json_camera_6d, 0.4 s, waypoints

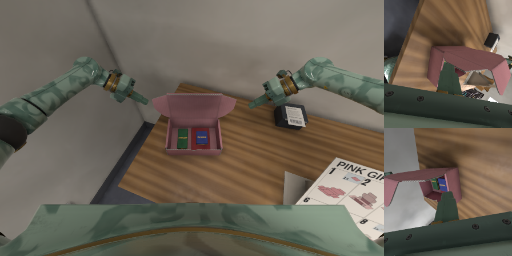R 245 -92 587, -67 39 63, 74 32 59, 0. L -202 -114 618, 71 38 59, 70 -38 -60, 0. Base. Head 0 57. Camera 1440, 0 -54 -84
{"right": {"position": [0.245, -0.092, 0.587], "rotation": [-0.026, -0.864, 0.503, 0.740, 0.321, 0.591], "gripper": 0.000}, "left": {"position": [-0.202, -0.114, 0.618], "rotation": [0.007, -0.843, 0.538, 0.704, -0.378, -0.601], "gripper": 0.000}, "base": [0.000, 0.000, 0.000], "head": [0.002, 1.000]}

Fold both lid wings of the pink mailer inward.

{"right": {"position": [0.223, -0.108, 0.614], "rotation": [0.007, -0.844, 0.536, 0.709, 0.382, 0.593], "gripper": 0.000}, "left": {"position": [-0.203, -0.114, 0.618], "rotation": [0.001, -0.843, 0.537, 0.709, -0.379, -0.595], "gripper": 0.000}, "base": [0.000, 0.000, -0.001], "head": [0.004, 1.000]}
